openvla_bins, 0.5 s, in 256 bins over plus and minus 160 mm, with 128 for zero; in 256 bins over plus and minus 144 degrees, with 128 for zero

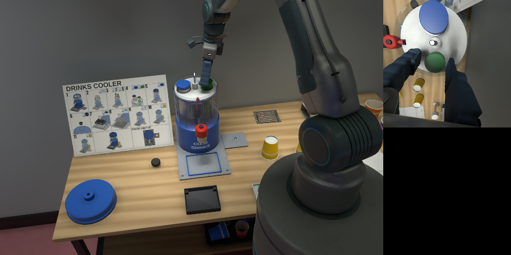R 54 -202 1216, -10 70 70, 15 -69 71, 55. Base. Camera 936, -6 -77 -64

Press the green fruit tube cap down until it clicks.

120 140 111 126 128 128 155 128 128 128
